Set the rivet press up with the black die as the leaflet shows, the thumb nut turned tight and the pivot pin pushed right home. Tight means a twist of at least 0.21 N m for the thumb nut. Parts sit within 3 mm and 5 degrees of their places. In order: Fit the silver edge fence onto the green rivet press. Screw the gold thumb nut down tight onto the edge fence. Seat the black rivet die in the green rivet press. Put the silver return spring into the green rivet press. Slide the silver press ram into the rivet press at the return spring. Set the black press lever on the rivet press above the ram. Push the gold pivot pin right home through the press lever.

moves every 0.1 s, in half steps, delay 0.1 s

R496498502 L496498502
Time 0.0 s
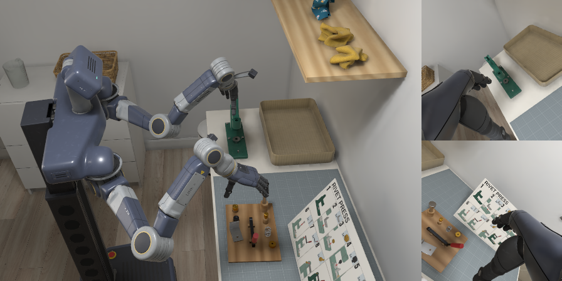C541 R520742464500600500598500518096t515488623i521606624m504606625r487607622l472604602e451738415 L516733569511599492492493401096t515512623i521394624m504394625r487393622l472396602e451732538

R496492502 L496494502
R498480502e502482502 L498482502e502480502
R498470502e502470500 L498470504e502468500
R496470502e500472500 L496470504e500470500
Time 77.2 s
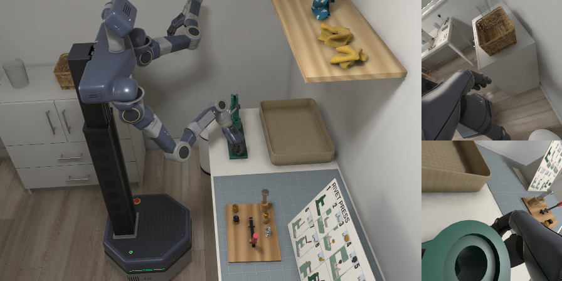C541 R523829608501600498566498425026t512526624i525568626m506566624r490540563l478540555e456792569 L449767792505599513597493521096t515512623i521394624m504394625r487393622l472396602e470734715

Rt503496500i499502500l500500502
Rt500501500
Rt499503500r500500501
Rl501500502
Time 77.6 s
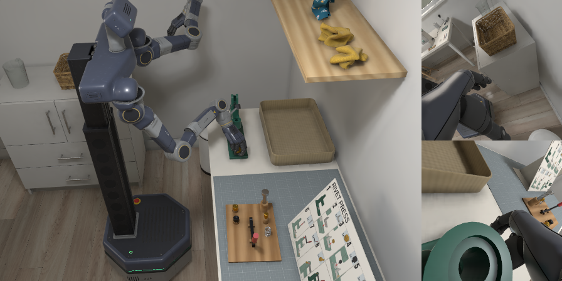C541 R523829609501600498566498425038t516519624i524572626m506572625r490540566l478539558e456792569 L449767792505599513597493521096t515512623i521394624m504394625r487393622l472396602e470734715

hold
hold
hold
R502498504504488500500
R505498510504476500500
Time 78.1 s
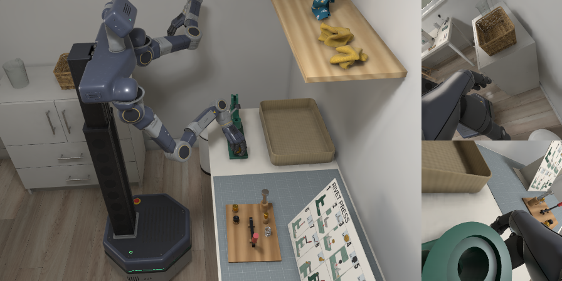C541 R523829609500600499569499428037t516521624i523572626m506573625r490540566l479539559e456792568 L449767792505599513597493521096t515512623i521394624m504394625r487393622l472396602e470734715

R504500508502470500500
R502500504502466500500
R500498502502462502500
R500498502502462500500
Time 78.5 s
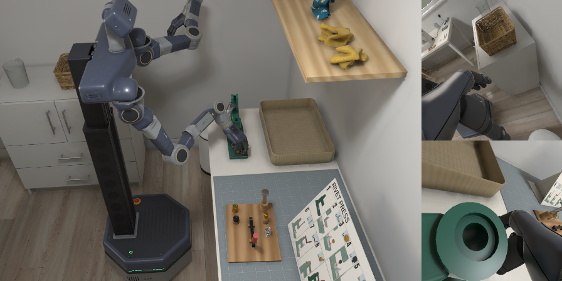C541 R524829611499600500585501448037t516521624i523572626m506573625r490540566l479539559e453794564 L449767792505599513597493521096t515512623i521394624m504394625r487393622l472396602e470734715

R500500502502462500500
R500498502500462500500
R500498502500466500500
R500500500502472500500
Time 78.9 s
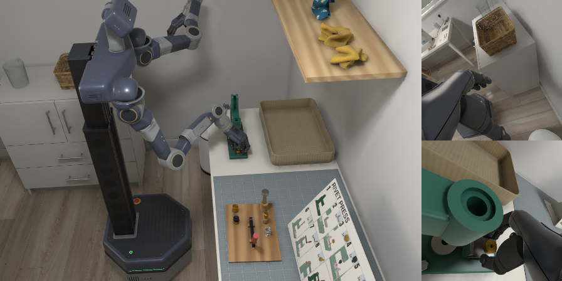C541 R525828612499600500596501473037t516521624i523572626m506573625r490540566l479539559e449796560 L449767792505599513597493521096t515512623i521394624m504394625r487393622l472396602e470734715

R500500500502478500500
R500498500502484500500
hold
R498498498500498500500
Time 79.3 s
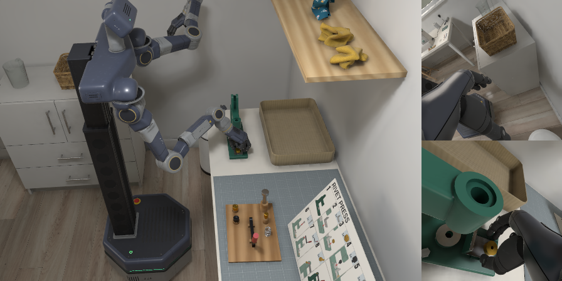C541 R525828612498600501599502486037t516521624i523572626m506573625r490540566l479539559e447797558 L449767792505599513597493521096t515512623i521394624m504394625r487393622l472396602e470734715

hold
hold
Rt499508500i500491500m500492500
Rt499512500i500487500m500488500
R498500498t500511500i500488500m500488500
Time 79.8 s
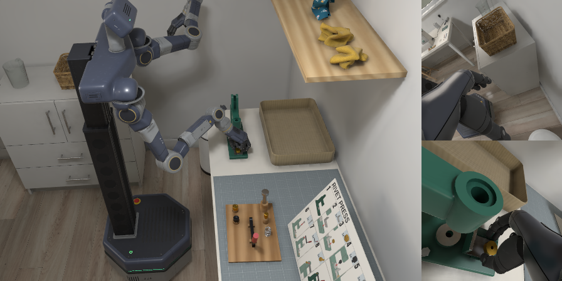C541 R525828612498600501599502486024t515526625i524565626m506566625r490540566l479539559e447797558 L449767792505599513597493521096t515512623i521394624m504394625r487393622l472396602e470734715

Rt500499500m500495500
Rt501507498i500498499m500497498r500500499
Rt502520493i499493496m500491495r500500497l500500498
Rt503532487i498488494m500486493
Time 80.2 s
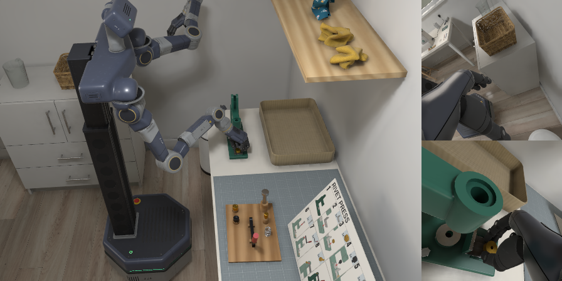C541 R525829612498600501599502486017t515528624i523557624m506563625r490540565l479539559e447797558 L449767792505599513597493521096t515512623i521394624m504394625r487393622l472396602e470734715

Rt503533486i498488495m499485493r500500497l501500497
Rm499483492r500500497
Ri498491497m499482492r500500497l501501498
Rr500500497l500500498
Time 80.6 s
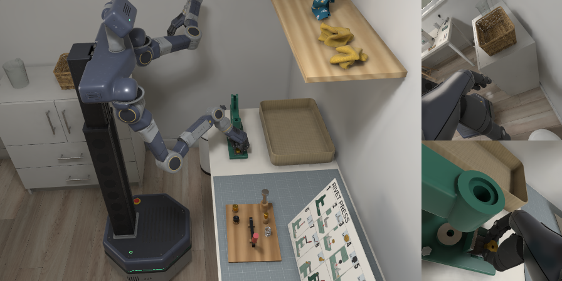C541 R524829612498600501599502486013t516531624i523554623m505564625r490540562l479540556e447797558 L449767792505599513597493521096t515512623i521394624m504394625r487393622l472396602e470734715

Ri498493497r500500497l500500498
hold
R500498496500508498500r500501497l500501498
R500498494500522498500
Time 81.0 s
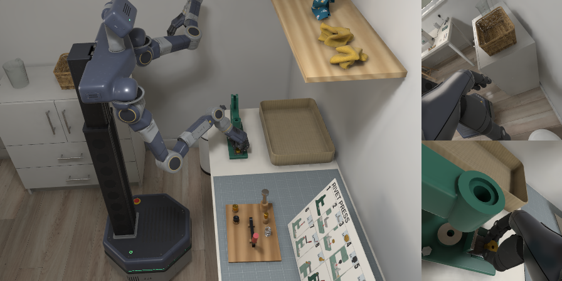C541 R524829612499600501599501484013t515531624i523554623m505564625r490540559l479540553e447797559 L449767792505599513597493521096t515512623i521394624m504394625r487393622l472396602e470734715

R500498494500532500500
R500498494500536500500m500481491r500501499l500501499e527488516
R500498494500538500500
R500498494500538500500
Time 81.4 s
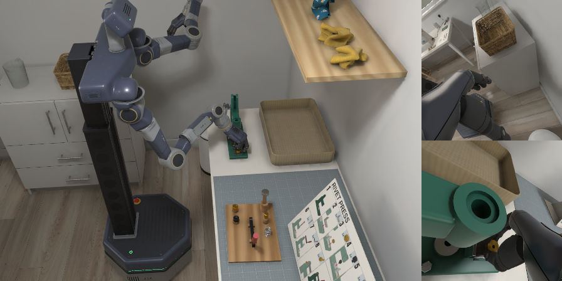C541 R525829613500600502592501461013t511531623i523553623m505565626r490541557l478541552e451795562 L449767792505599513597493521096t515512623i521394624m504394625r487393622l472396602e470734715

R498498492500538500500t508530488i499495498m500479490r499501499l500501499
R498498492500538502500
R498498492500538502500
R498498492500538500500t512529489i499498499r500501500
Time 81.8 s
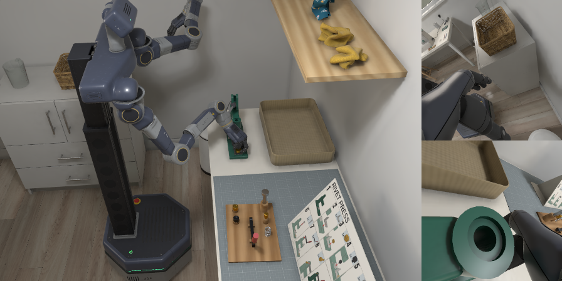C541 R525829613500600502579501438012t507531623i523551622m508566626r490542556l478542551e455793567 L449767792505599513597493521096t515512623i521394624m504394625r487393622l472396602e470734715

R496498492500530500500t514528489i499499500m498480491
Rt516528489i500501500m497481491r500501500
Rt503519492i500501500m497477489
Rt497512495i499492497m498483493
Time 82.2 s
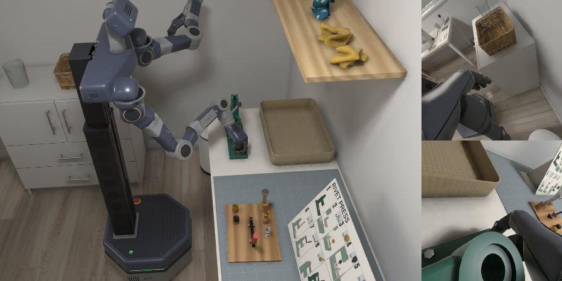C541 R526828612501600502570501429000t522549617i523556624m505562625r490543556l478542551e457791570 L450767792505599513597493521096t515512623i521394624m504394625r487393622l472396602e470734715

Rt496508497m500485494
R494496498500500500500
Rt496509496i497487495m500484494
R492498498
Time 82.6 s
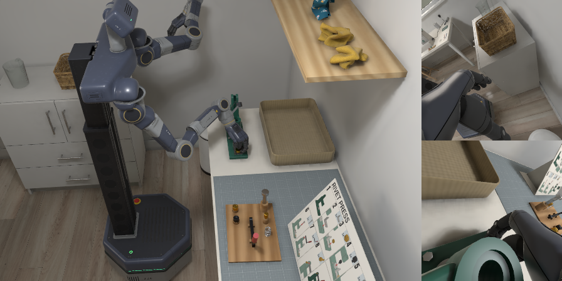C541 R527828612501600502570501429000t521549619i524556625m506560625r490543556l478542551e457791570 L449767792505599513597493521096t515512623i521394624m504394625r487393622l472396602e470734715

Rt497511495i497486495m499485493
R498498498500500500500t497512495m498485493
Rm498485493
Ri497485494m499485493
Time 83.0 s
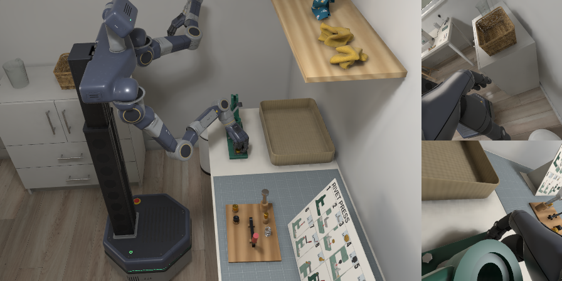C541 R527828612502600502570500429000t521548620i524555625m506558625r490543556l478542551e457791570 L449767792505599513597493521096t515512623i521394624m504394625r487393622l472396602e470734715

Rt497512493
R498498498500500500500i497486494
Rm498486493
Ri497487495
Rt499510494
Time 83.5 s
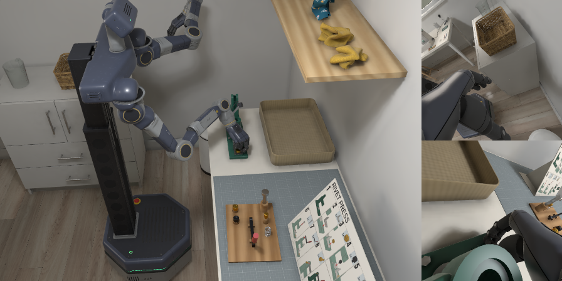C541 R528828611502600502570500429000t519549619i524555625m506555624r490543556l478542551e457791570 L449767792505599513597493521096t515512623i521394624m504394625r487393622l472396602e470734715

Rt499509494i497488495
Rt498501497i498494497m500495496r500500502l501499501
Rt497484503i501510502m501507500r500497503l501498505
Rt497471505i501518502m501513500r500498505
Rt497469506i501514501m501515501r500499504
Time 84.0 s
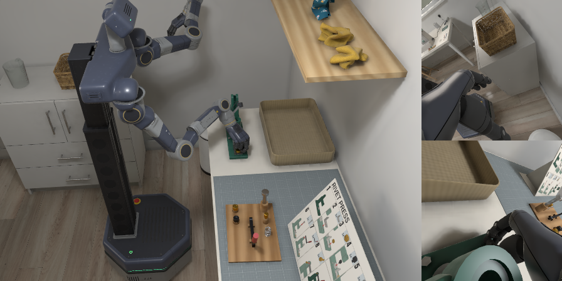C541 R528828612502600502570500429000t517546617i524559626m506558624r490541559l479541554e458791570 L449767792505599513597493521096t515512623i521394624m504394625r487393622l472396602e470734715

Rt496469506i500512500m501512501r500500503l500500502
Rt497480503i500505500m500506501r500500502
Rt499496501i499503499r500500502l500500502
Rt500505500r500500502
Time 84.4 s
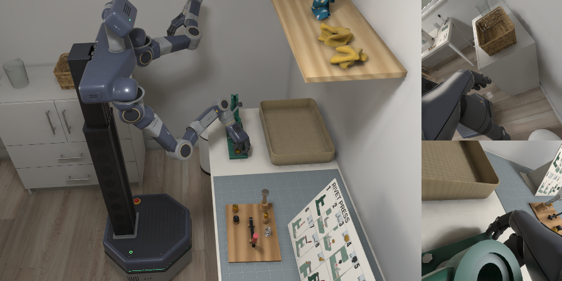C541 R527828612502600502570500429045t514513624i525574627m506572625r490540563l478540557e457791570 L449767792505599513597493521096t515512623i521394624m504394625r487393622l472396602e470734715

Rt501507500i500500499r500500502
Rt501505500r500500502l500499501
Ri500499500r500500502
hold
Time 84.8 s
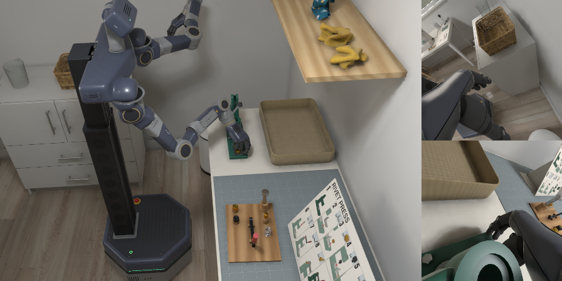C541 R527828612502600502570500429038t515520624i524573626m506572625r490540566l478539559e458791570 L449767792505599513597493521096t515512623i521394624m504394625r487393622l472396602e470734715

R496498498t500501501l501500501
R488500499500496504500
R480502499498486504500t500501500
R484502497498476502500
R492500496500470500500
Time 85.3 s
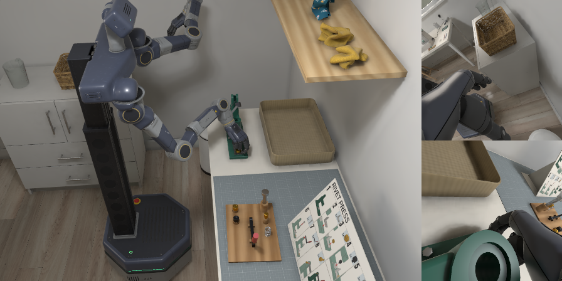C541 R525828612500600501575501434037t515521624i524573626m506572625r490540566l479539559e455793568 L449767792505599513597493521096t515512623i521394624m504394625r487393622l472396602e470734715

R496498496500466498500
R496500496500464498500
R496500496500464500500
R496500496500466500500
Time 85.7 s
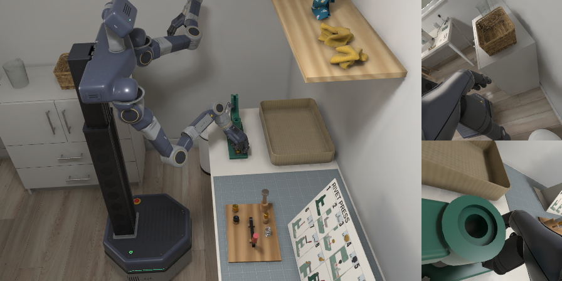C541 R524829611500600501590500456036t515521624i524573626m506572625r490540566l479539559e450796562 L449767792505599513597493521096t515512623i521394624m504394625r487393622l472396602e470734715

R496500496500466498500
R496498496500466498500
R498498494500468500500
R498500496500472500500
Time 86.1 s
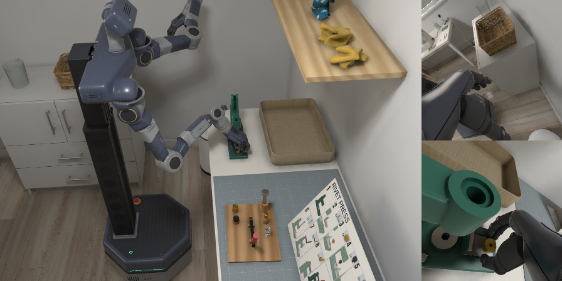C541 R524829611500600500598500481036t515521624i524573626m506572625r490540566l479539559e445798558 L449767792505599513597493521096t515512623i521394624m504394625r487393622l472396602e470734715

R496500496500478500500
R496498496500486500500
R498498498500492498500
hold
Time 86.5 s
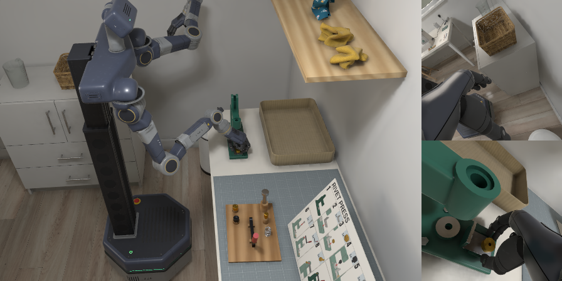C541 R524829610500600500600500496036t515521624i524573626m506572625r490540566l479539559e443798557 L449767792505599513597493521096t515512623i521394624m504394625r487393622l472396602e470734715

hold
Rt500503500i500495500m500497500
Rt500511500i500487500m500488500
Rt500511500i500487500m500488500
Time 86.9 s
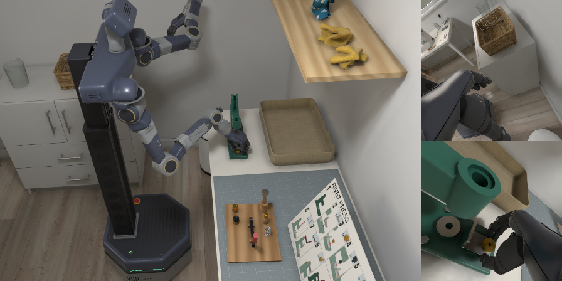C541 R524829610501600500600499496028t515525624i524567626m506568626r490540566l479539559e443798557 L449767792505599513597493521096t515512623i521394624m504394625r487393622l472396602e470734715

Rt500510500i500493499m500494499
Rt500504499i499495499m500498499
Rt502517494i498489496m500492496r500500498l500500498
Rt503528489i497483494m499486494r500500497
Rt504533486i496481492m499484492r500500497l501500497
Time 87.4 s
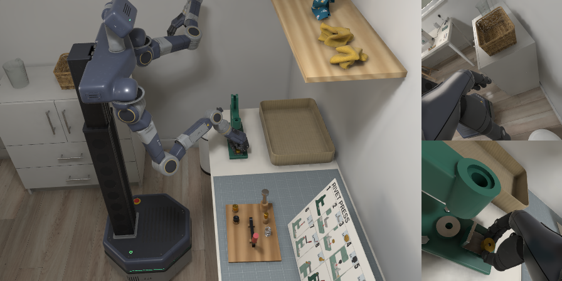C541 R524829610501600500600499496019t514529624i525562626m506562625r490540564l479540558e443798557 L449767792505599513597493521096t515512623i521394624m504394625r487393622l472396602e470734715

Rt505533486i496480493m499484493r500500497
Rr500500497l501500498
Rr500500497l500500498
Ri496480492r500500497l500500498
hold
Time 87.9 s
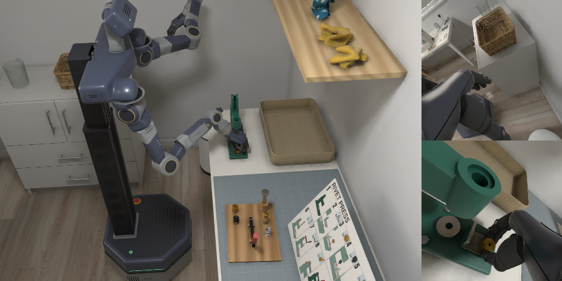C541 R524829610501600500600499496018t514529624i525562626m505562625r490540561l479540555e443798557 L449767792505599513597493521096t515512623i521394624m504394625r487393622l472396602e470734715

R498500498500502500500t505531487i496481492m500486493r500501497l500501498
R498500498500514502500
R498500498500530502500e523492509
R498500498500538500500t507531487r500501498l500501498
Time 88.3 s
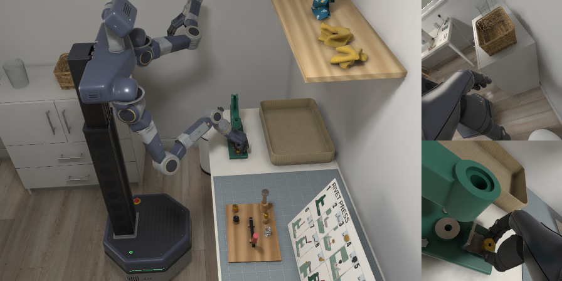C541 R524829611500600500599500485018t511529624i523562626m506562625r490541558l479541552e445798558 L449767792505599513597493521096t515512623i521394624m504394625r487393622l472396602e470734715

R496498496500540500500
R496498496500540500500t511533486m499483492r499501499
R496500496500538500500
R496498494500524500500
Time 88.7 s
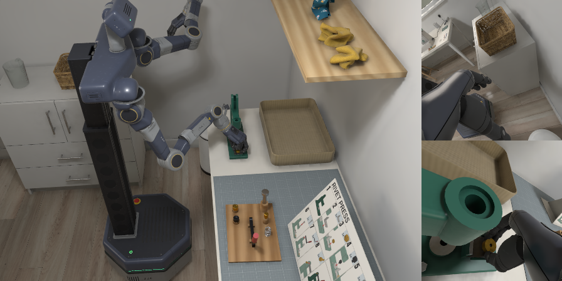C541 R524829611501600501591499458017t511530624i523560625m506564626r490542556l478542551e450796562 L449767792505599513597493521096t515512623i521394624m504394625r487393622l472396602e470734715

hold
Rt511532487i498484494m499480491r500501500
hold
R496498492500504502500
R496500494500516502500
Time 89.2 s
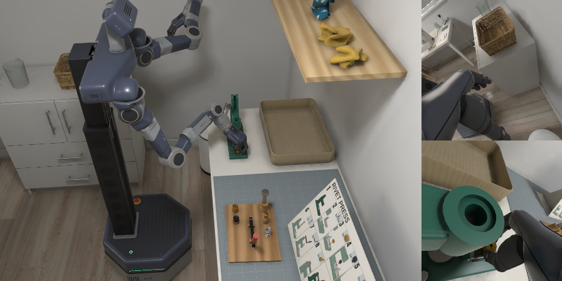C541 R524829611501600500589499455017t513530624i525559625m506564626r490543556l478542551e450796563 L449767792505599513597493521096t515512623i521394624m504394625r487393622l472396602e470734715

R496500494500528500500
R494498494498524500500
hold
Rt512531487i495486494m500481491
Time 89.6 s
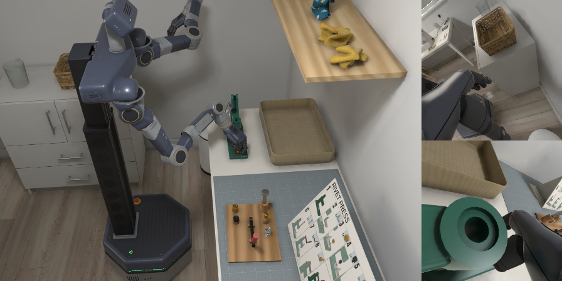C541 R524829611501600500582499443016t512530624i526559625m506564626r490543556l478542551e452794566 L449767792505599513597493521096t515512623i521394624m504394625r487393622l472396602e470734715

Rt512530488
R498498498500500500500t512529488
hold
Rt512530488
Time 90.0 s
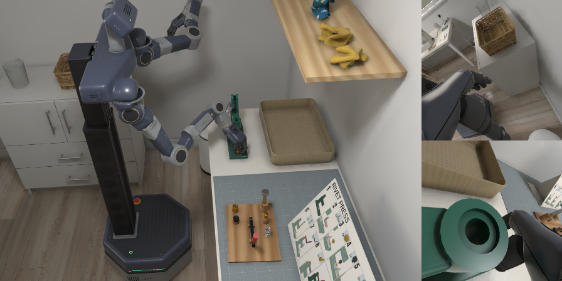C541 R524829611501600499582499443017t513529624i525560625m508564626r490543556l478542551e453794566 L449767792505599513597493521096t515512623i521394624m504394625r487393622l472396602e470734715

hold
Rt511527490i497486495m498482492
Rt505513497i498494498m499492497
Rt500499500i500501500m500501500
Rt500498500i499502500m500502500
Rt501497500i500503500m500502500
Rt501497500i500503500m500503500
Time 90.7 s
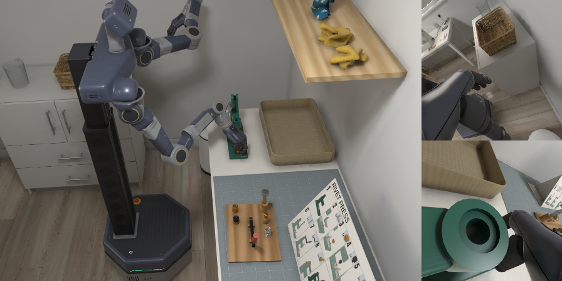C541 R524829611501600499582499443022t512527624i525562626m508567626r490543556l478542551e453794566 L449767792505599513597493521096t515512623i521394624m504394625r487393622l472396602e470734715

Rt501492500i500511499m500508499r500498502l500499502
Rt502495500i500512499m499507499r500499504l501498505
Ri499507499m499503499l500499504
Ri499501500m499499500r500499506
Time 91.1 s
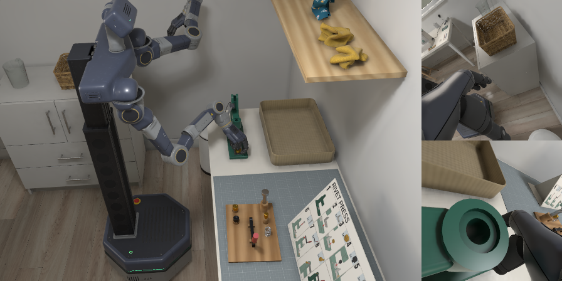C541 R524829611501600499582499443038t514521624i525573625m507574625r490541559l478540554e453794566 L449767792505599513597493521096t515512623i521394624m504394625r487393622l472396602e470734715

Rl500500502
Rr500499505
Rr500500502
Rr500500502l500500502
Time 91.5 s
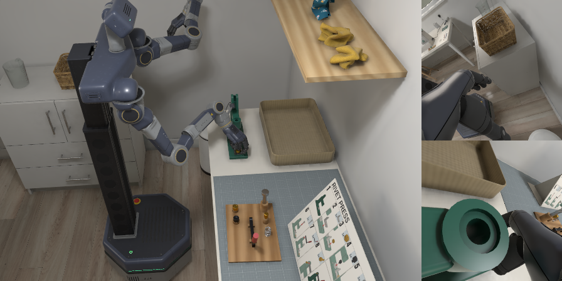C541 R524829611501600499582499443037t514521624i524573625m506573625r490540565l478540557e453794566 L449767792505599513597493521096t515512623i521394624m504394625r487393622l472396602e470734715

hold
hold
R496496496l501500501
R494490492502502500500
R497492490
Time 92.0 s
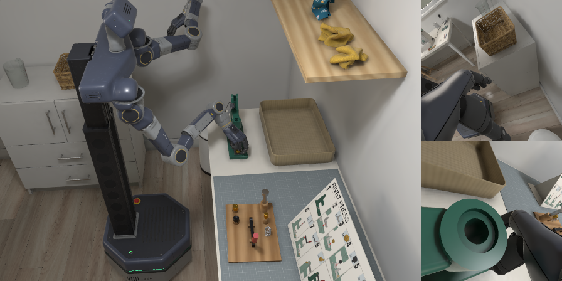C541 R524828610501600500582499443037t514521624i524573625m506573625r490540566l479540559e452794566 L449767792505599513597493521096t515512623i521394624m504394625r487393622l472396602e470734715

R498496494l500499501
R498498498
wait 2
Rt500499501i499502501m500498499
Rt500490502i498512502m499486491
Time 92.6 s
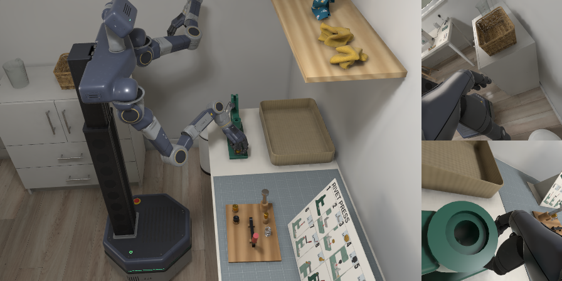C541 R524827610501600500582499442037t514521624i524573625m506572625r490540566l478539560e452794565 L449767792505599513597493521096t515512623i521394624m504394625r487393622l472396602e470734715

Rt500479501i496523501m499477476
Rt501474499i495524499m500475461
Rt501477497i495519497m499487464
Ri495511497m501495476
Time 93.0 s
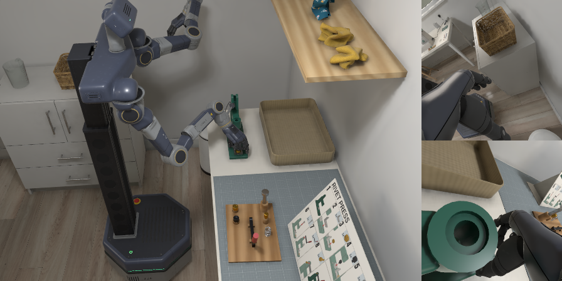C541 R524827610501600500582499442063t515494625i519600626m505544586r490540566l478539560e452794565 L449767792505599513597493521096t515512623i521394624m504394625r487393622l472396602e470734715

Ri497505498
Ri498502499m501500495
hold
R498498498t500508502i499493502m500500499
R494484492t500517502i500482502
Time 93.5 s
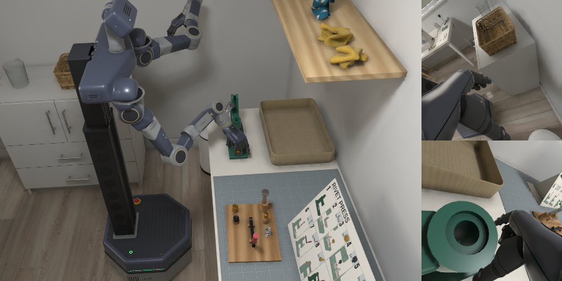C541 R524827610501600500582499442071t515488623i515605624m506544574r490540566l478539560e452794565 L449767792505599513597493521096t515512623i521394624m504394625r487393622l472396602e470734715

R493466486
R490458469502498498500t500510500i500489500
R489458453508498496500t500508499i500490499
R487472425515496491500t500510500i500489500
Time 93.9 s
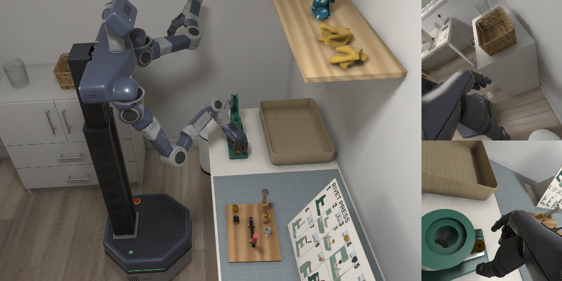C541 R522820605502600502582499443045t515505625i515586626m506544574r490540566l478539560e449796562 L449767792505599513597493521096t515512623i521394624m504394625r487393622l472396602e470734715

R488488399521494487500t500510500i500488500
R489498387521494485500t500510500i500495500
R489500387519494487500t500508500i500495500
R489500389517496489500t500505499i500492499m500500499r500500499l501500499
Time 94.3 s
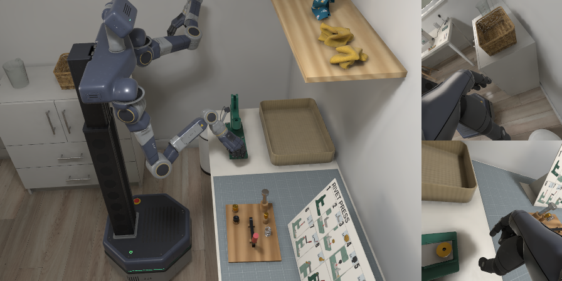C541 R520818584510598517585500447026t515518625i515575625m506544574r490540566l478539560e427803557 L449767792505599513597493521096t515512623i521394624m504394625r487393622l472396602e470734715

R491500389515496491500t500500499i500498500m500499500l501500500
R491502387512498493500t500505499i500495499m501500500
R491500387510498495500t501516497i502486497m500500498r500500498l500501498
R491498387508498496500t500501500i500499500m500501500r500501500l500501500
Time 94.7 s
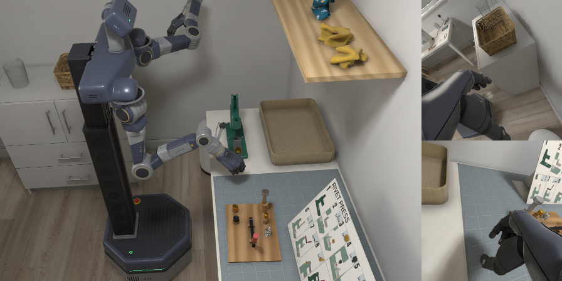C541 R519818560516595528586501449018t515523624i516568625m507543574r490540566l479539559e417804560 L449767792505599513597493521096t515512623i521394624m504394625r487393622l472396602e470734715

R489500389506500498500i499507501r500500501l500500501
R489498389506500498500t499492502m500500502
R489496389506498496500
R489494389504500496500
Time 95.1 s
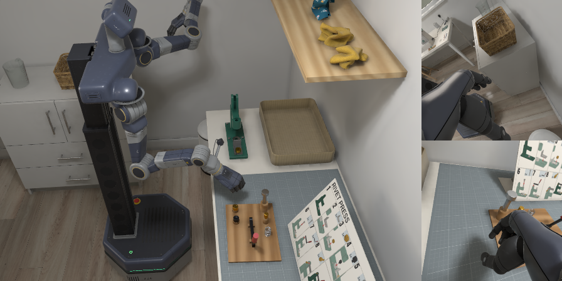C541 R517817536517593533586502450020t515522624i515571625m506544574r490540566l479539560e421804557 L449767792505599513597493521096t515512623i521394624m504394625r487393622l472396602e470734715

R489494391504500496500e525492457
R488496399504500496500e521490453
R490500407504500494500
R492506429
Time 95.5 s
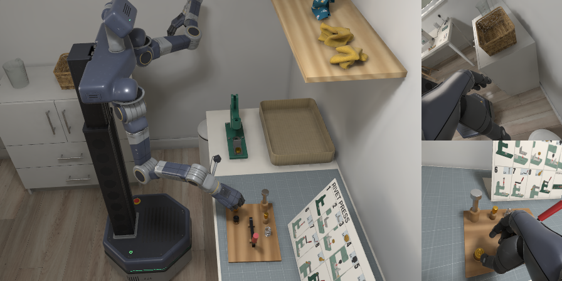C541 R515816514520591536587501450021t515522625i515572625m506543575r490540566l479539560e425802548 L449767792505599513597493521096t515512623i521394624m504394625r487393622l472396602e470734715

R495510454502500496500
R497508476
hold
R498500498500500500500
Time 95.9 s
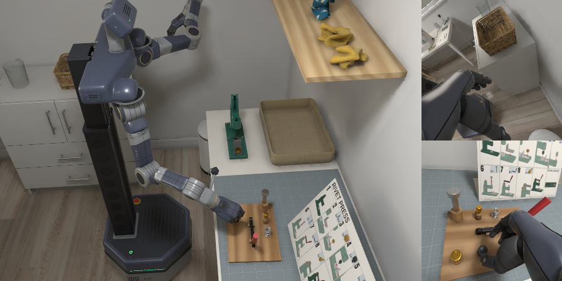C541 R514818505522590538587500450021t515522625i515572625m506543575r490540566l479539560e427801545 L449767792505599513597493521096t515512623i521394624m504394625r487393622l472396602e470734715

hold
R498502500
R500516504
R502532506
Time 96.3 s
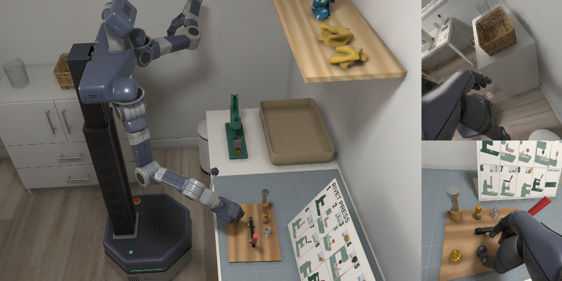C541 R515819505522590538587500450021t515522625i515572625m506543575r490540566l479539560e426801546 L449767792505599513597493521096t515512623i521394624m504394625r487393622l472396602e470734715

R502536508500498500500
R502532506
R502528506500500500500
R502526506
